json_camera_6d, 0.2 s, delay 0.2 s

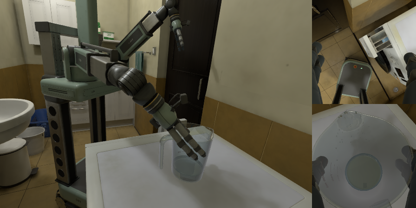R 105 111 463, 69 69 22, 2 28 -96, 116, tips 0 -69 146, 12 68 148, -12 59 148. L 156 -351 928, 26 96 13, -13 17 -98, 126, tips 0 75 145, 12 -74 147, -12 -74 147. Camera 350, 7 -95 -29
{"right": {"position": [0.105, 0.111, 0.463], "rotation": [0.726, -0.664, -0.178, 0.020, 0.279, -0.960], "gripper": 0.116, "thumb": [0.000, -0.069, 0.146], "index": [0.012, 0.068, 0.148], "middle": [-0.012, 0.059, 0.148]}, "left": {"position": [0.156, -0.351, 0.928], "rotation": [0.956, -0.240, -0.166, -0.126, 0.170, -0.977], "gripper": 0.126, "thumb": [0.000, 0.075, 0.145], "index": [0.012, -0.074, 0.147], "middle": [-0.012, -0.074, 0.147]}}

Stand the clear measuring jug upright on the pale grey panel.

{"right": {"position": [0.105, 0.112, 0.463], "rotation": [0.725, -0.665, -0.179, 0.020, 0.280, -0.960], "gripper": 0.107, "thumb": [0.000, -0.068, 0.147], "index": [0.012, 0.067, 0.149], "middle": [-0.012, 0.057, 0.148]}, "left": {"position": [0.156, -0.351, 0.927], "rotation": [0.956, -0.240, -0.166, -0.126, 0.170, -0.977], "gripper": 0.126, "thumb": [0.000, 0.075, 0.145], "index": [0.012, -0.074, 0.147], "middle": [-0.012, -0.074, 0.147]}}
